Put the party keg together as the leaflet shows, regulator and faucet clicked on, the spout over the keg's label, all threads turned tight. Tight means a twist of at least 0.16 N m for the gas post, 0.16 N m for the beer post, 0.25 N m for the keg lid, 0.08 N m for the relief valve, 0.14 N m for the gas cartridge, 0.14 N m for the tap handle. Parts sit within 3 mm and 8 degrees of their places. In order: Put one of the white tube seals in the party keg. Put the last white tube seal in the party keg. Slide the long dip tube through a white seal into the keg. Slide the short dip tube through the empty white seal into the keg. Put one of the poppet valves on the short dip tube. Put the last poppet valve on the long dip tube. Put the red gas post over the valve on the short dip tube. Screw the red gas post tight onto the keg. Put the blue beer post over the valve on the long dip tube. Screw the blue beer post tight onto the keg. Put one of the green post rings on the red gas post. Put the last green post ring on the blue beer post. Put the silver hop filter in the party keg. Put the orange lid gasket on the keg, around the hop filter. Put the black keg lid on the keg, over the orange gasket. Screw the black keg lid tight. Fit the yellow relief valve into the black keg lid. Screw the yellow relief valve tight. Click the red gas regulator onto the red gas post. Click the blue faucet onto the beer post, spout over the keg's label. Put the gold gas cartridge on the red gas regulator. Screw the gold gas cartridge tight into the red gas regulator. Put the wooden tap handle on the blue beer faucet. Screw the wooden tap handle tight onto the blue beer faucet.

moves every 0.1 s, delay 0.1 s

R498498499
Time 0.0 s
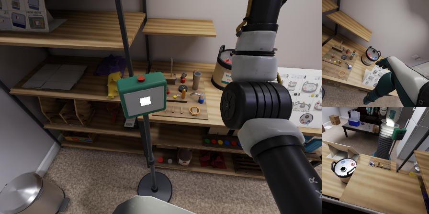C547 R567540368500600500532500595096t515488623i521606624m504606625r487607622l472604602e544555303 E519547

R506504500501502500500
R519512500501506500500
R535522500502510500500
R545528499502513500500
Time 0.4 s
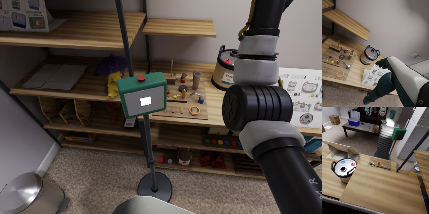C547 R572543369500600501536499593096t515488623i521606624m504606625r487607622l472604602e546557303 E519547

R551532497502515500500
R552533494502515499500
R551533491503515498500
R550532488503514497500
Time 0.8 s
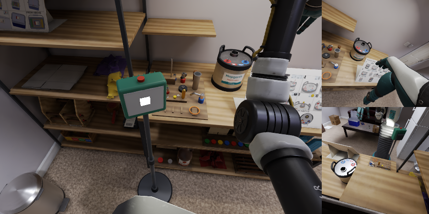C547 R591556368500600504553497585096t515488623i521606624m504606625r487607622l472604602e554567301 E519547

R550531485502514497500
R549530483502514496500
R548530480501514496500
R543529478500513495500
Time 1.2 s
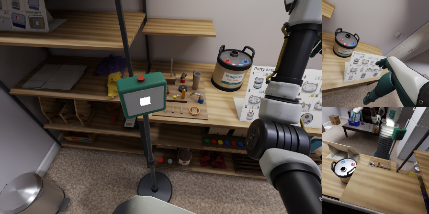C547 R613570362506600506569491572096t515488623i521606624m504606625r487607622l472604602e566581294 E519547

R541529473498513496500
R538530469497513496500
R538530463495514497500
R537529460495514496500
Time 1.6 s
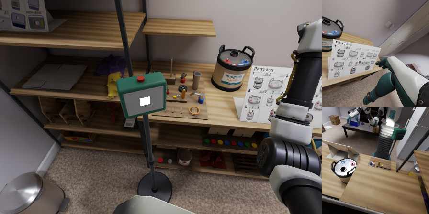C547 R628581352511599502579490560096t515488623i521606624m504606625r487607622l472604602e571588289 E519547

R535527459495513496500
R534525457495513495500
R534523455494513494500
R533521452494514493500
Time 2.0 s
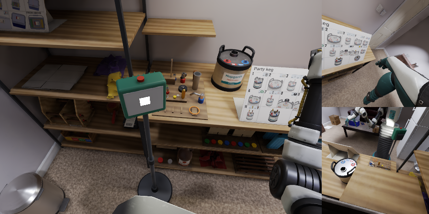C547 R642591336516598494588489546096t515488623i521606624m504606625r487607622l472604602e579597279 E519547

R532519451494513493500
R531516449494513492500
R530512448493513491500
R528509447493512490500
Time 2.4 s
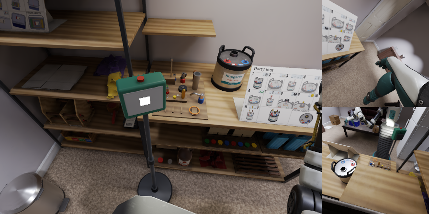C547 R655599317523596483593483531096t515488623i521606624m504606625r487607622l472604602e587605266 E519547

R526505445493512488500
R525502444493511487500
R523496443492511486500
R522492444492510485500
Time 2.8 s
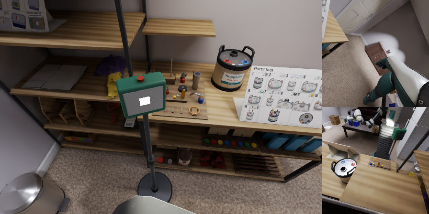C547 R667601296534589470594470519096t515488623i521606624m504606625r487607622l472604602e595610250 E519547

R519486446491509483500
R517482448491507482500
R513477454491505481500
R509474460491504482500
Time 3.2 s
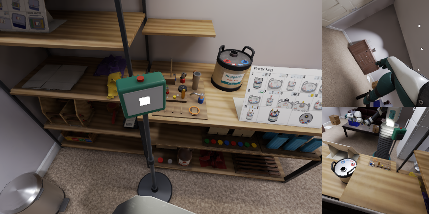C547 R675596275549575456587452513096t515488623i521606624m504606625r487607622l472604602e602609230 E519547

R505475470492502484500
R502478479493501487500
R500485489495500491500
hold
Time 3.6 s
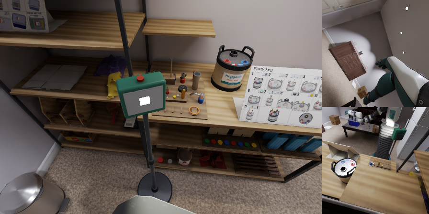C547 R678587264561560448575437517096t515488623i521606624m504606625r487607622l472604602e609602214 E519547

hold
hold
hold
hold
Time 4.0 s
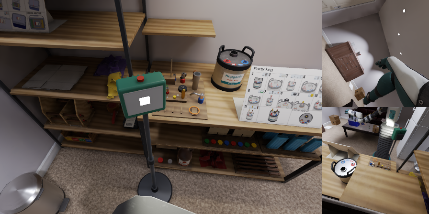C547 R678586263563558447574435518096t515488623i521606624m504606625r487607622l472604602e609601212 E519547

R498497500
hold
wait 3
B500498503
B500496508
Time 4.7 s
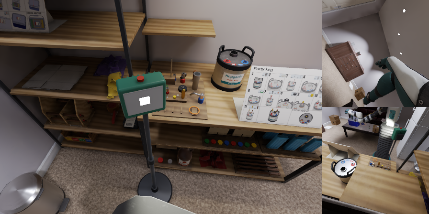C547 R678586263563558447574435518096t515488623i521606624m504606625r487607622l472604602e610601212 E519547

B500493515
R500499500 B500490521
B500487526
B500485532
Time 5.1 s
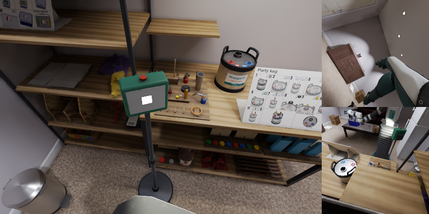C547 R678586263563558447574435518096t515488623i521606624m504606625r487607622l472604602e610601212 E519547

B500482538
B500480542
B500477547
B500475552
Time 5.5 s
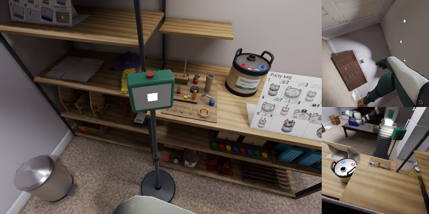C547 R678586263563558447574435518096t515488623i521606624m504606625r487607622l472604602e610601212 E519547

B501472559
B501471562
B501469565
B501467570
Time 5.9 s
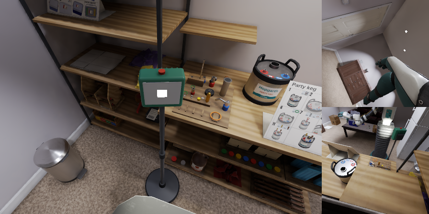C547 R678586263563558447574435517096t515488623i521606624m504606625r487607622l472604602e610601212 E519547

B501465574
B501464577
B502462580
B502460583
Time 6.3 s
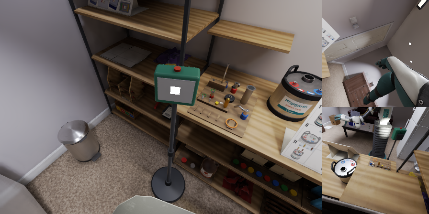C547 R678586263563558447574435517096t515488623i521606624m504606625r487607622l472604602e610601212 E519547

B502459585
B502459585
B502459588
B502458590
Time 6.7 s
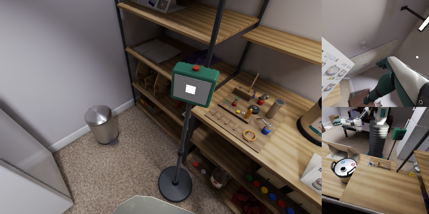C547 R678586263562558447574435517096t515488623i521606624m504606625r487607622l472604602e609601213 E519547

B502457591
B502457589
B502457591
B502458588
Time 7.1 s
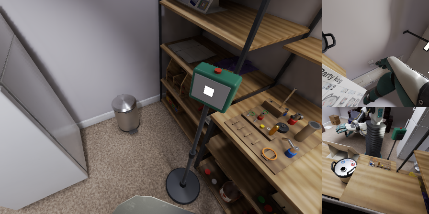C547 R678586263563558447574435517096t515488623i521606624m504606625r487607622l472604602e610601212 E519547

B503457589
B502459587
B502459586
B502460584
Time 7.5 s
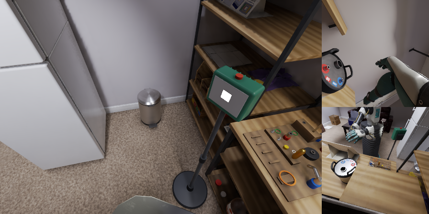C547 R678586263563558447574435517096t515488623i521606624m504606625r487607622l472604602e609601213 E519547

B502461582
B502462580
B501464575
B501466572
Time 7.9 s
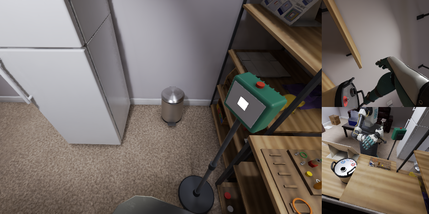C547 R678586263562558447574435517096t515488623i521606624m504606625r487607622l472604602e609601213 E519547

B501468568
B501470564
B501472560
B501474555
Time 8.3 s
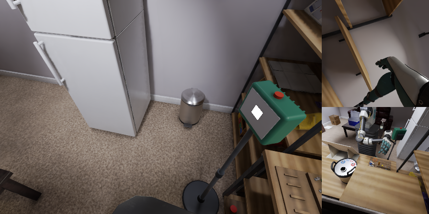C547 R677586263563558447574435517096t515488623i521606624m504606625r487607622l472604602e609601213 E519547

B500476550
B500478545
B500481540
B500484534
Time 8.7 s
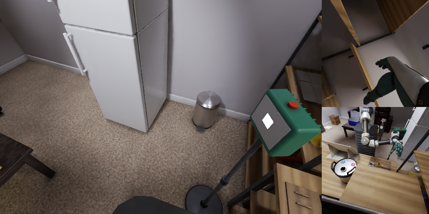C547 R677586263562558447574435517096t515488623i521606624m504606625r487607622l472604602e609601212 E519547

B500486529
B500489523
B500491518
B500494512
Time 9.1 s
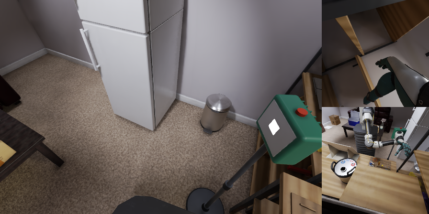C547 R677586263563558447574435517096t515488623i521606624m504606625r487607622l472604602e609601212 E519547

hold
hold
hold
hold
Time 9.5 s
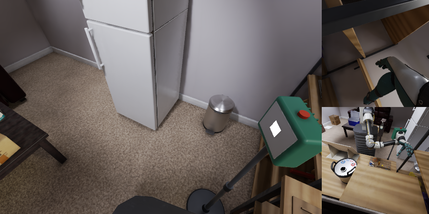C547 R677586263563558447574435518096t515488623i521606624m504606625r487607622l472604602e609601212 E519547

hold
hold
R499500500
R498504501e501504499
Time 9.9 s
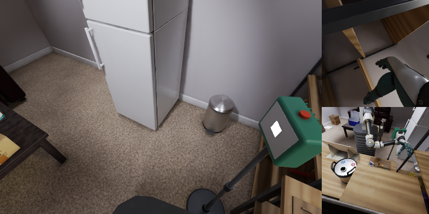C547 R678586263563558447574435517096t515488623i521606624m504606625r487607622l472604602e610601212 E519547

R498511501e502511498
R499521501e503518498
R499527501e503522496
R499528501e503522496
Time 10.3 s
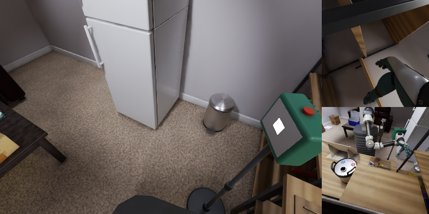C548 R677587263563558447574435518096t515488623i521606624m504606625r487607622l472604602e610601211 E519547

R499524501e504520496
R499522500e505517496
R499520500e506515496
R498520500e506514495
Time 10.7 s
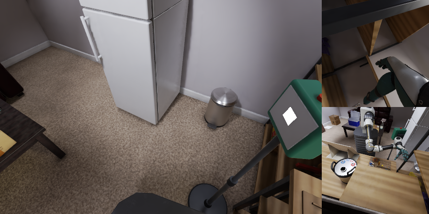C549 R677587260563558448574435518096t515488623i521606624m504606625r487607622l472604602e610599208 E519547

R498519500e507513495
R499518500e508511495
R499515500e510507494
R499508500e511501494
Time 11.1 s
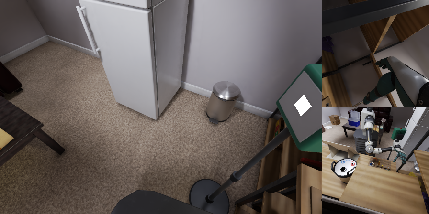C550 R676586257563558447574435518096t515488623i521606624m504606625r487607622l472604602e611596203 E519547

hold
hold
hold
hold
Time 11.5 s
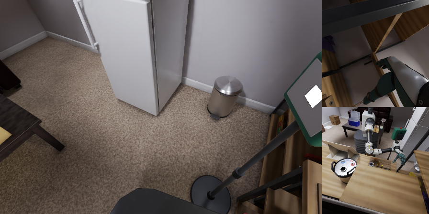C551 R675583255563558447574435518096t515488623i521606624m504606625r487607622l472604602e613590200 E519547

hold
E498500
E483498
E457495
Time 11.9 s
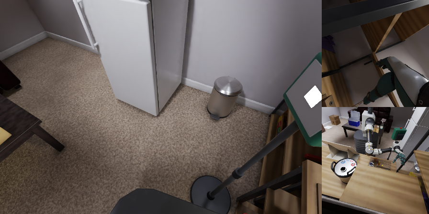C551 R675583256563558448574435518096t515488623i521606624m504606625r487607622l472604602e613591201 E519547

E423491
E391487
E365484
E349482
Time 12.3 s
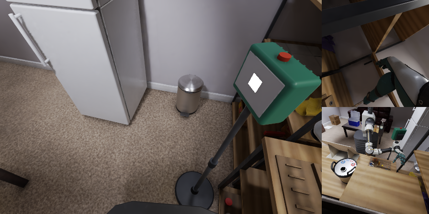C549 R658584309576558470565435540096t515488623i521606624m504606625r487607622l472604602e617591237 E500545

E343481
E348482
E365484
E390487
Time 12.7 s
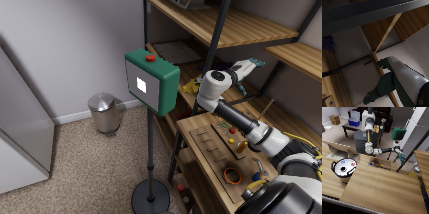C543 R568586392577558527523435573096t515488623i521606624m504606625r487607622l472604602e584593310 E459540

E423491
hold
hold
hold
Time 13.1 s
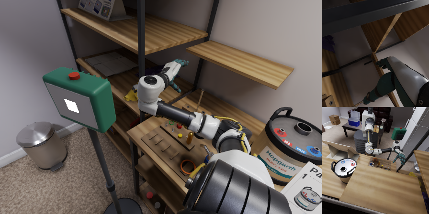C541 R525587403568558546503435576096t515488623i521606624m504606625r487607622l472604602e561594328 E445538

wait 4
Rm500499500
Ri498500500m500488501r500494501l500499500
Ri496500500m500457488r500467498l502482507
Ri495500500m502442464r502438474l505451500
